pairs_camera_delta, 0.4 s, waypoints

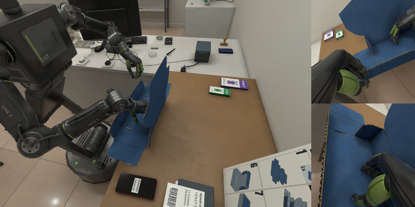R -64 67 764, 5 69 73, 76 -49 42, 56, tips 15 11 124, 21 82 125, 4 83 125, -12 82 122, -28 85 109. L -119 -155 875, 4 89 45, -94 -13 33, 5, tips 15 -37 124, 21 -57 125, 4 -57 125, -12 -58 121, -28 -60 110. Base. Camera 609, -6 -69 -72

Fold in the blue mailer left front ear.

R: position x=-5 y=+12 z=+14 rotation rx=-0.8 ry=-2.1 rz=+1.7 grip=+8 thumb thumb_x=+0 thumb_y=+0 thumb_z=+0 index index_x=+0 index_y=+0 index_z=+1 middle middle_x=+1 middle_y=+15 middle_z=+4 ring ring_x=+0 ring_y=+0 ring_z=+0 little little_x=+0 little_y=+0 little_z=+0 | L: position x=+5 y=+23 z=+26 rotation rx=-3.4 ry=+6.9 rz=-7.1 grip=+1 thumb thumb_x=+0 thumb_y=+0 thumb_z=+0 index index_x=+0 index_y=-1 index_z=-1 middle middle_x=+0 middle_y=+0 middle_z=+1 ring ring_x=+0 ring_y=-1 ring_z=+0 little little_x=+0 little_y=+0 little_z=+0 | base forward=+0 left=+0 turn_left=+0.0
